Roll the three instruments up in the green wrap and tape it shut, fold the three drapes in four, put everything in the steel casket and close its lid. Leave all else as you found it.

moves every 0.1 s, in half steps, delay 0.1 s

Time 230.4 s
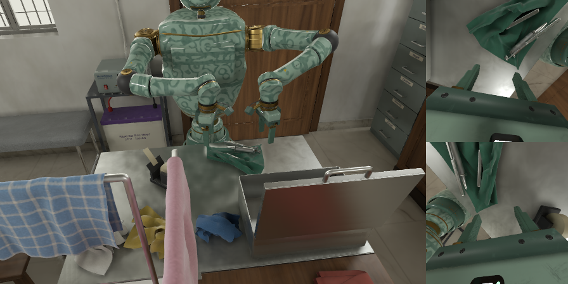C536 R488670482499600500483500402073e419615498 L544670483501600500474500597073e599593525

R499472466500470500500 L501474467500530500500
R499476468498474500500 L502476469500528500500
R499486482498484500500 L501484480498516500500
R499494496500494500500
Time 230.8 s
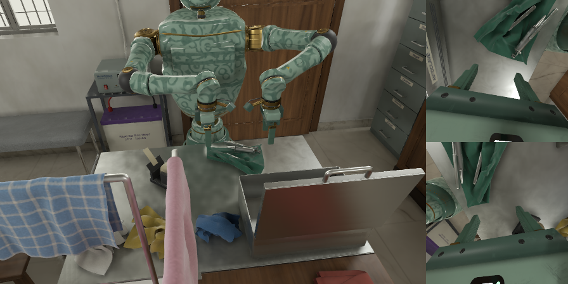C536 R488665475499600500503500400080e421614498 L544665476501600500495500600080e597592523

hold
hold
R503514510498514500491 L492514489500512500492
R505526520498528500482 L487528478500526500484
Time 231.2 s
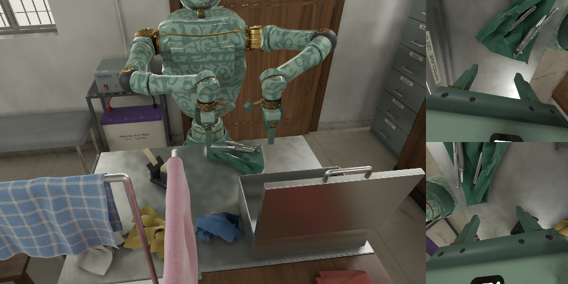C536 R488664474499600500505500400080e421613498 L544664476501600500495500600080e597592523

R506532525500532500500 L484532474500530498500
R506532525500532500491 L484532474500530498492
R506530525500532498500e498520502 L484532474500530500500e474520477
R505530523500532498491 L486532474500528500492
